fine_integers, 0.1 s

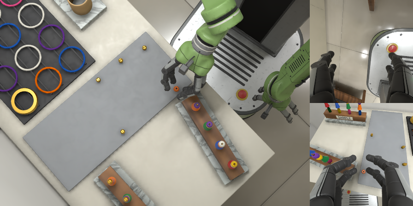R 377 -50 891, 64 1 -77, 0 -100 -1, 22, tips 18 -19 147, 18 19 147, -18 19 147, -18 -19 147. L 139 239 393, -2 20 -98, 0 -98 -20, 126, tips 18 74 147, 18 -74 147, -18 -74 147, -18 74 147. Base. Camera 589 38 2146, -11 -9 -99, -59 81 0
37716,-5036,89096,-29463,30,-10720,2233,1842,-1925,14654,1842,1909,14657,-1842,1939,14668,-1842,-1942,14679,13922,23914,39308,-29357,-43,257,12610,1842,7400,14657,1842,-7407,14654,-1842,-7406,14654,-1842,7407,14654,0,0,0

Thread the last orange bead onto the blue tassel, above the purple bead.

37462,-5705,85785,-29455,-131,-10734,2194,1842,-1890,14654,1842,1918,14652,-1842,1969,14665,-1842,-2030,14667,13932,23932,39290,-29356,-38,270,12610,1842,7401,14657,1842,-7409,14653,-1842,-7408,14653,-1842,7409,14653,-14,30,-2
